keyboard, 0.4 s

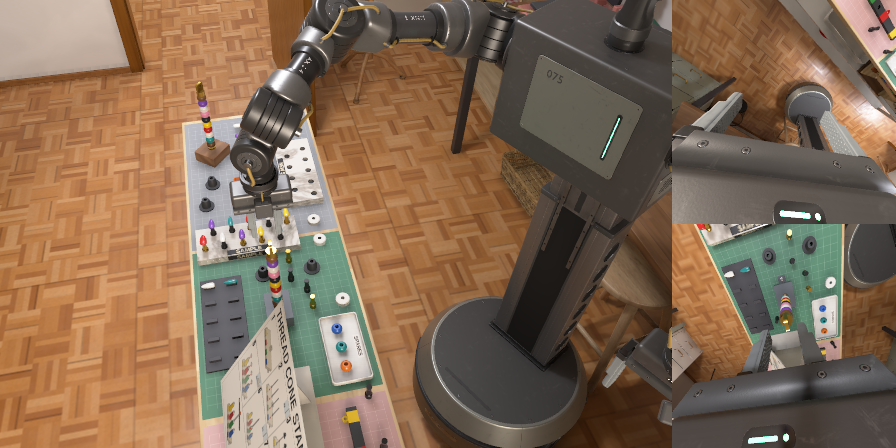R -141 866 773, 0 100 0, 98 0 20, 37. L 424 758 347, 0 100 0, -63 0 78, 110. Camera 1160, 0 74 67, 100 0 0

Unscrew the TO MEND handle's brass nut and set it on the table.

R> d2 f11 s2 x6
